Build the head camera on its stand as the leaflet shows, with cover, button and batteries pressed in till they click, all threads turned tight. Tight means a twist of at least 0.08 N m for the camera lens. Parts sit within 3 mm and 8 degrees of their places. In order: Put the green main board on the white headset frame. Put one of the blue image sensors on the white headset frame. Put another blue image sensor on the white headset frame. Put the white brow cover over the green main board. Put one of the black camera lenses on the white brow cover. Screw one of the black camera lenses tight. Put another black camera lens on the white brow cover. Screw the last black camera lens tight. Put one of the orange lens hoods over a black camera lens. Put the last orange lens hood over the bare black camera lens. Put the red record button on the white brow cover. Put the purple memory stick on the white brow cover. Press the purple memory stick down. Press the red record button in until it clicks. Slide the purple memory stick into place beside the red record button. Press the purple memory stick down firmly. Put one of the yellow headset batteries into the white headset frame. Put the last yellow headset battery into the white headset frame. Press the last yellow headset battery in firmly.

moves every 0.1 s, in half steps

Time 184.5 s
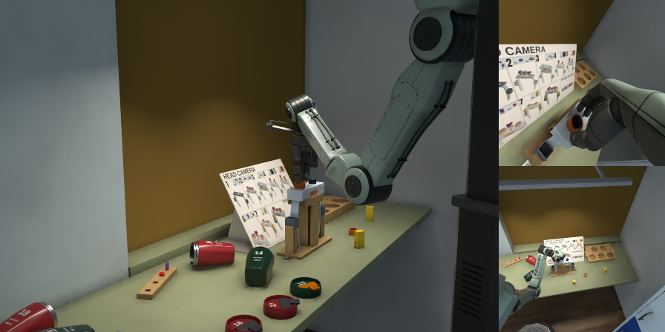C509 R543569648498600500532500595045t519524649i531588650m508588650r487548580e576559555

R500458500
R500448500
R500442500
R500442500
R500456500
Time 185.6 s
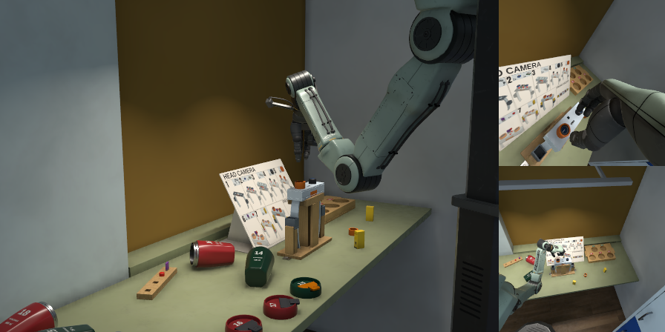C509 R543552648498600500532500595045t519524649i531588650m508588650r487548580e572552563

B511500483
B518500471
R500504506 B524499461
B530499452
R503500503 B535498446
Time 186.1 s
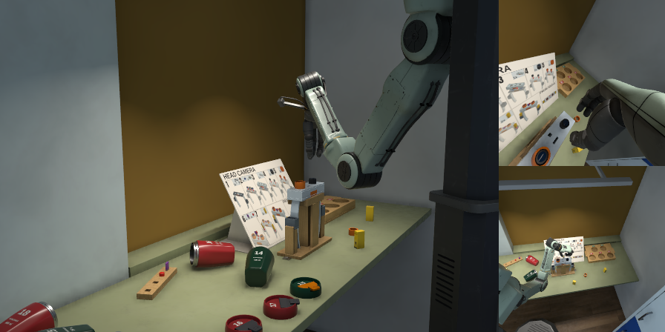C509 R555552662498600501541500591045t519524649i531588650m508588650r487548580e576553577

B537498442
B538498440
R502502501 B538498441
B537498443
B533498448
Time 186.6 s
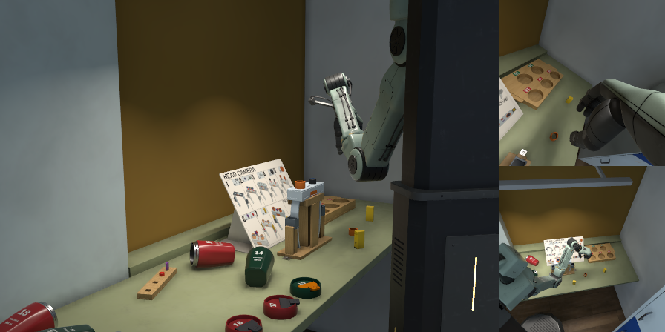C509 R591552692498600501562500579045t519524649i531588650m508588650r487548580e589553603

B528499456
B522499466
R497496497 B516499475
B509499486
R497498497 B502500493
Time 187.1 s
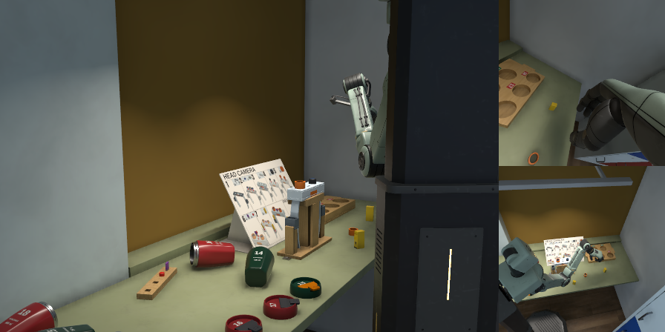C509 R611552704498600501571501571045t519524649i531588650m508588650r487548580e598552615

B499500489
B500500481
B500500481
hold
hold
